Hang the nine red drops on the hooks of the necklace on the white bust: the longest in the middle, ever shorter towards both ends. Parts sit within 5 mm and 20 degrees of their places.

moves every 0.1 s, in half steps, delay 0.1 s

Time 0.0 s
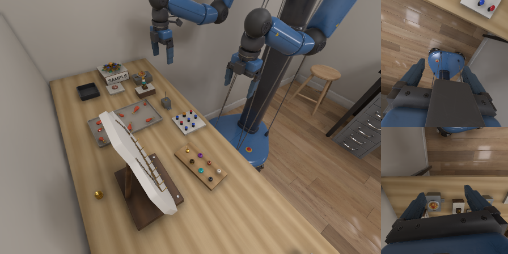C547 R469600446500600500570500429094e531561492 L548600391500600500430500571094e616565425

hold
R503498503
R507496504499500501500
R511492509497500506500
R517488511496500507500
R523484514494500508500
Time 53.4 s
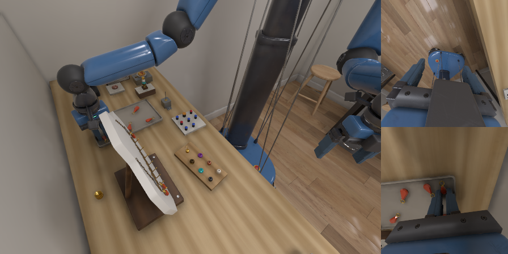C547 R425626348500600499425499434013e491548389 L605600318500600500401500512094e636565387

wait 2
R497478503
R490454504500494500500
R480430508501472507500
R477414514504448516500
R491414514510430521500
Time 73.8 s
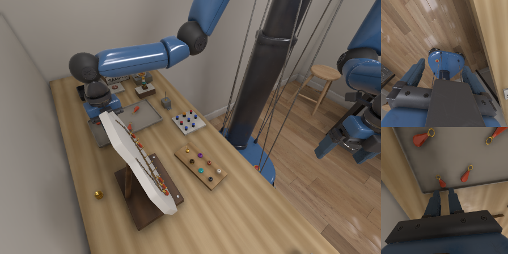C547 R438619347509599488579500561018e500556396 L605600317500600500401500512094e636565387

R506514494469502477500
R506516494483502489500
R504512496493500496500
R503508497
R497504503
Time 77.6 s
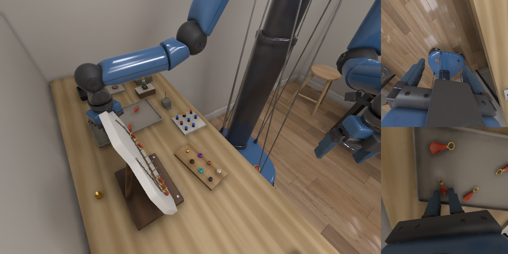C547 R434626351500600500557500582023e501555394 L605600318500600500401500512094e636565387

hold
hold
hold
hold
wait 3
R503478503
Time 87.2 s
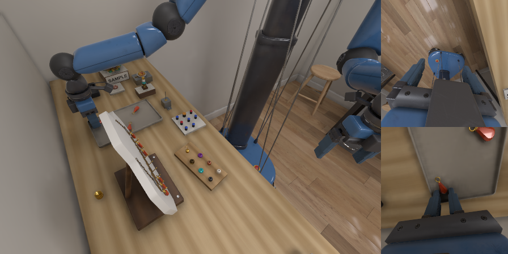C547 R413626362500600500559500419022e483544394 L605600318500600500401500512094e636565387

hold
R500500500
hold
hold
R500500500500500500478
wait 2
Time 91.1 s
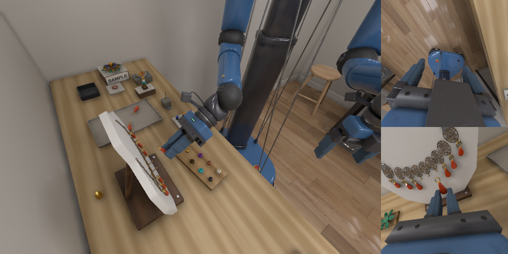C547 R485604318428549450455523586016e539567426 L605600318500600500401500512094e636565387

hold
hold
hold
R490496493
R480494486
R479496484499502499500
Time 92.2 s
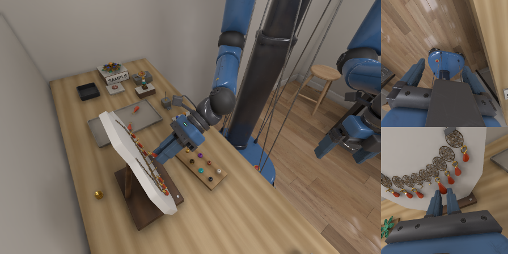C547 R480604313428548450457525587016e538567420 L605600317500600500401500512094e636565387

R493506496
R494506494
R493506496497500506500
R494506497494500511500
R496504496491500514500
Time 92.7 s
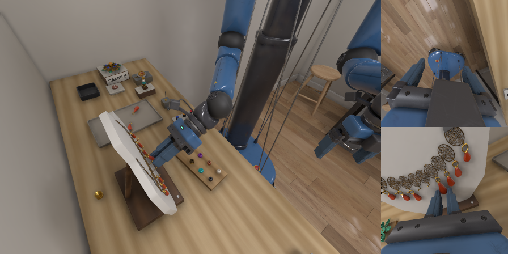C547 R478606312426545450456525586016e538567419 L605600318500600500401500512094e636565387

R494504497490500516500
R494504497489500514500
R494504497489500514500
R496502496493500513500
R499500499496500507500
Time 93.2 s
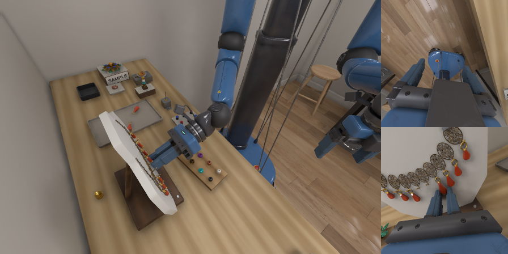C547 R476607311421530446453527584016e538567418 L605600318500600500401500512094e636565387

R500500500
R500500500
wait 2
R500500500500500500510
R500500500500500500507
hold
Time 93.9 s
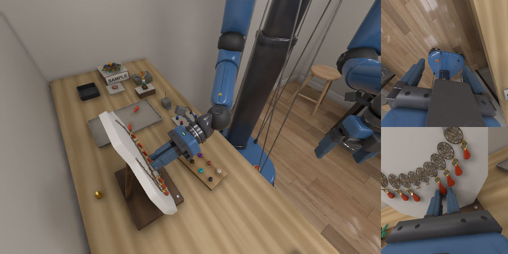C547 R476607311421528446452527584016e538567417 L605600318500600500401500512094e636565387

hold
hold
hold
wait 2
R507496507
R516494513
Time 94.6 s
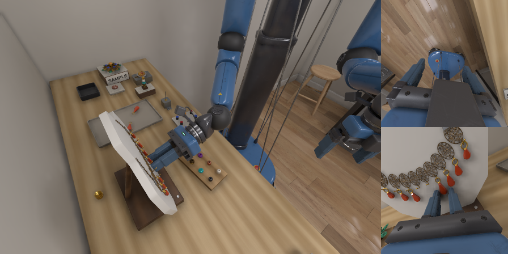C547 R476607311421528446452527584023e538567417 L605600318500600500401500512094e636565387

R524486521
R527478533500504497500
R521470561497516483500
R510466586494530466500
R484470600496544450500
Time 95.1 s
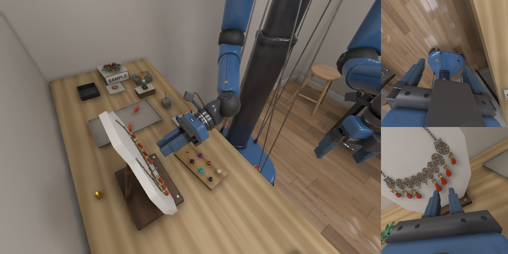C547 R482601322419535452462532587023e539567427 L605600317500600500401500512094e636565387

R460478599495554441500
R446490585493556436500
R437500570493558434500
R432506556493558434500
R428514546492558435500
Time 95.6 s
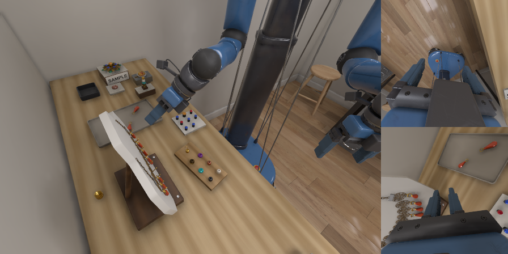C547 R469598345437577487530539587023e541567426 L605600318500600500401500512094e636565387

R423526539492560435500
R425536535493558436500
R433552529493550442500
R446564522495542452500
R469558514496528470500
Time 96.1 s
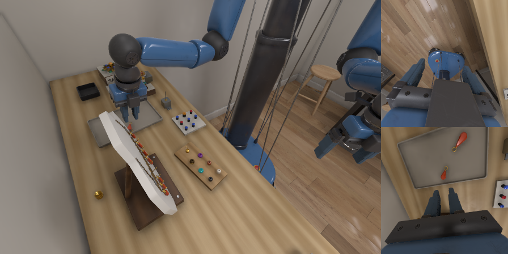C547 R450609355489599501583509554023e521564404 L605600317500600500401500512094e636565387

R489544506499512487500
R497526503499504496500
R500510500
hold
hold
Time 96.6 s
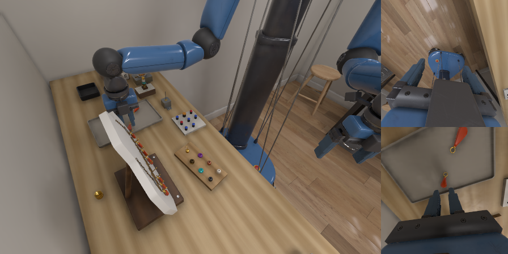C547 R447618356500600499589500546023e513562401 L605600318500600500401500512094e636565387

hold
hold
hold
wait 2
R497510508501508499500
R493522516503516500500
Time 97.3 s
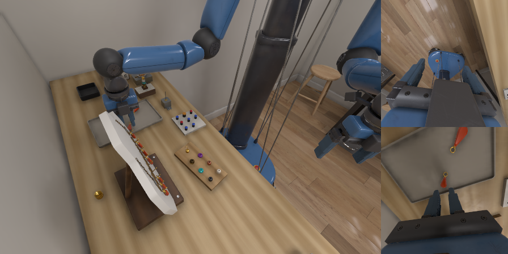C547 R447618356500600500589500546023e513562401 L605600318500600500401500512094e636565387

R493526513501514501500
R497524506500508500500
R500520503
R499516501
R500512500
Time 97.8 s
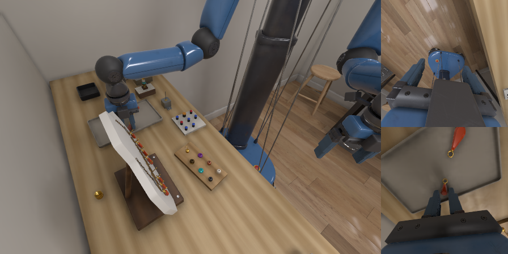C547 R446624358500600501593500537023e512562402 L605600318500600500401500512094e636565387

R500506500
hold
hold
hold
R500500500500500500477
hold
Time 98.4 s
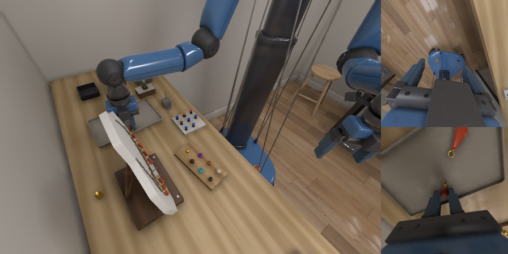C547 R446626358500600501593500538023e512562402 L605600318500600500401500512094e636565387

hold
hold
hold
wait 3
R504476499500498500500
R511452497500494503500
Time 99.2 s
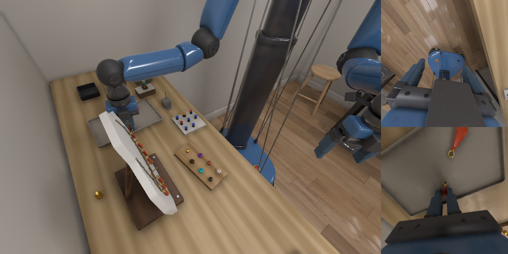C547 R446626358500600501593500538016e512562402 L605600318500600500401500512094e636565387

R528432494506480511500
R548420489511462523500
R567422479515444533500
R576430472518432538500
R578442465520426540500
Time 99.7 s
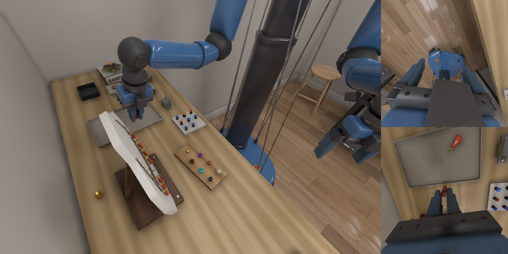C547 R458606354479598505573512567016e524565406 L605600318500600500401500512094e636565387

R577456458521424541500
R574466452520424543500
R572474448520424543500
R572482440520424543500
R571490430518424541500
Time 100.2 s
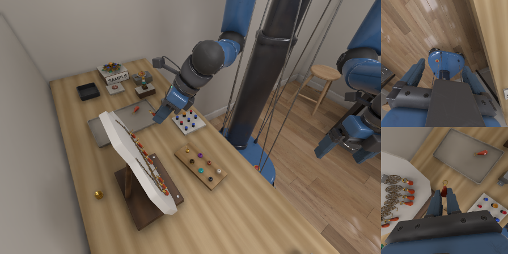C547 R479595342441580493504512599016e538567418 L605600318500600500401500512094e636565387

R570500417518424541500
R563510404518426541500
R540522398515434535500
R516532402513446527500
R493530425508464517500
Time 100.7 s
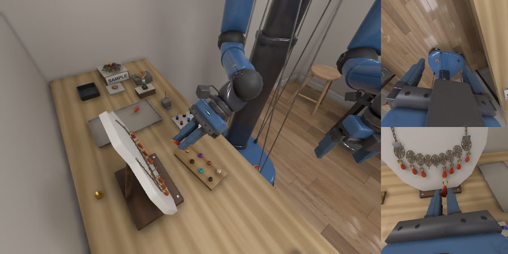C547 R494598318430559460442485580016e538567422 L605600318500600500401500512094e636565387

R480522455504482510500
R480512477501492504500
R489504491
hold
R500500500
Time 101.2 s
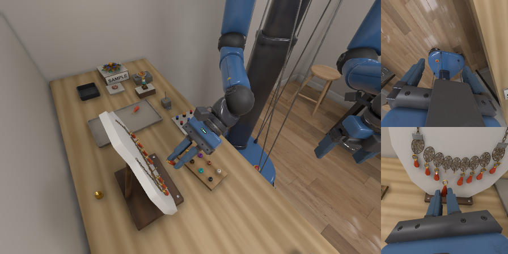C547 R491602309432556453433478571016e538567416 L605600318500600500401500512094e636565387

hold
hold
hold
R490496493
R480494486
R479496484499502499500
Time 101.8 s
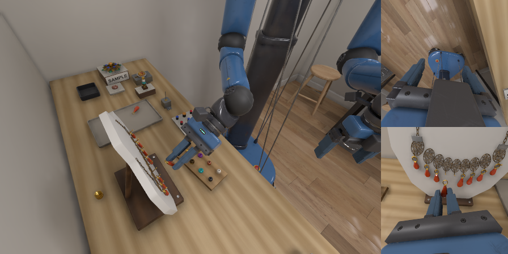C547 R490601307432556453433479571016e538567415 L605600318500600500401500512094e636565387

R482498487
R486500491
R490504493
R492506494
R493506496
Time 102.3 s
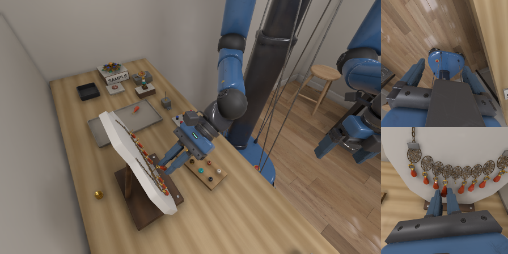C547 R486602304432556453434479572016e537567411 L605600317500600500401500512094e636565387

R493504496
R493504496
R499506499
R501504501
R501502501
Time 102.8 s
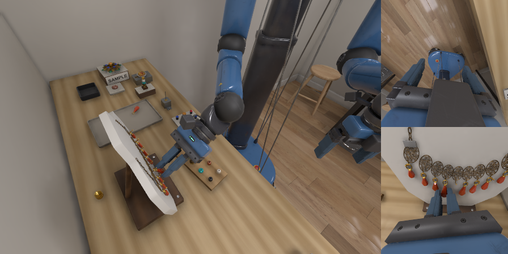C547 R484603303432556453434479572016e537567410 L605600317500600500401500512094e636565387

hold
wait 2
R500498500500500500510
R500498500500502500507
hold
hold
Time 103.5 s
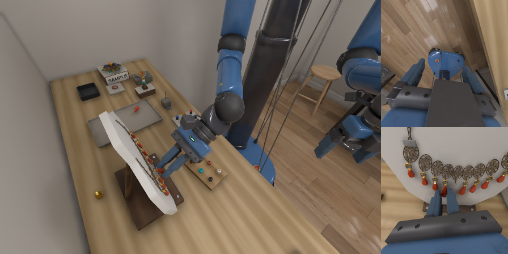C547 R484603303431556453434480573023e537567410 L605600318500600500401500512094e636565387

hold
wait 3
R507504501
R516508501
R516514499
R511518494
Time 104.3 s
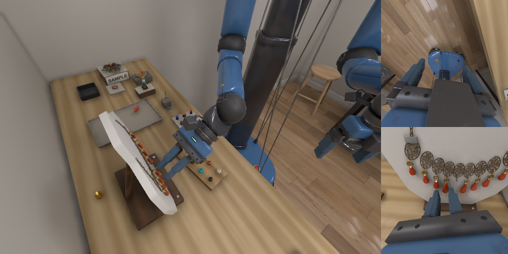C547 R486604303431556454434479572023e537567410 L605600318500600500401500512094e636565387

R504516490
R497510489
R494506491
hold
R497500500
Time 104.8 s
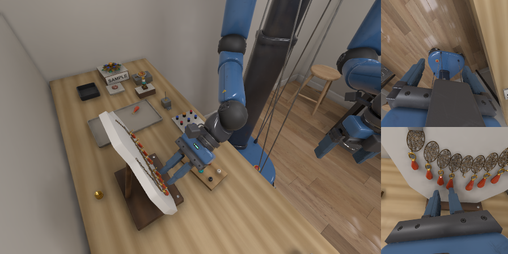C547 R487608301431556454434479573023e537566407 L605600317500600500401500512094e636565387

hold
hold
hold
R513490513499500499500
R525478531496504496500
